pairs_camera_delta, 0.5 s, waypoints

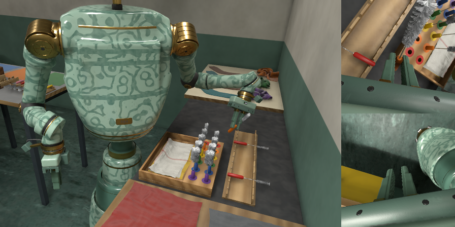R -380 236 857, -3 95 31, -19 -31 93, 15. L 283 55 1118, -32 95 -2, -92 -32 -23, 13. Base. Camera 646, 5 -90 -43

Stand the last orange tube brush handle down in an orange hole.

R: position x=+0 y=+0 z=+0 | L: position x=-64 y=+21 z=-50 rotation rx=-26.9 ry=+22.5 rz=+0.0 grip=-4 | base forward=+0 left=+0 turn_left=+0.0
